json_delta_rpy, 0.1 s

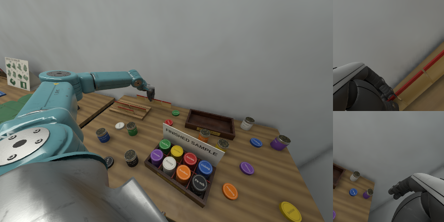R 452 -137 455, 0 0 -100, 100 0 0, 96, tips 15 -12 123, 21 106 124, 4 106 125. L 523 568 104, 3 1 -100, -93 -36 -3, 0, tips 15 -42 124, 21 -55 125, 4 -55 125. Base. Head 43 40. Camera 131 58 531, 56 52 -64, 68 -73 0

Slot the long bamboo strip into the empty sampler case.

{"left": {"position": {"x": 9.1, "y": -20.7, "z": 0.8}, "rotation": {"roll": 0.2, "pitch": -0.2, "yaw": 0.0}}}
